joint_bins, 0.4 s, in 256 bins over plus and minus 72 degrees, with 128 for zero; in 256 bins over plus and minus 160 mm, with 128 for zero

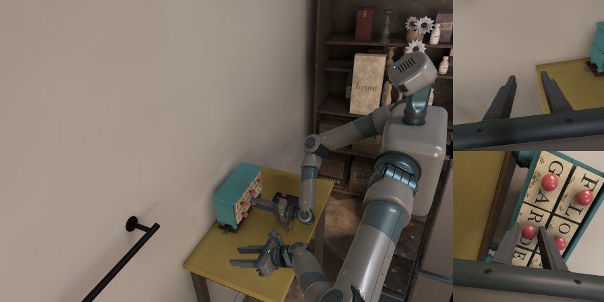R joints 60 6 -128 87 -29 -100 -155, 658 2 85, 100 1 0, -1 22 98, 37. L joints 22 88 -64 139 -21 -52 -78, 513 429 230, 90 0 -43, 0 -100 0, 48. Torso joints 870. Base. Camera 54 1116 1199, 46 -71 -53, -87 -48 -11

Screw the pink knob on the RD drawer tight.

128 128 129 128 128 128 127 73 128 128 128 128 128 128 128 96 128 128 128 128
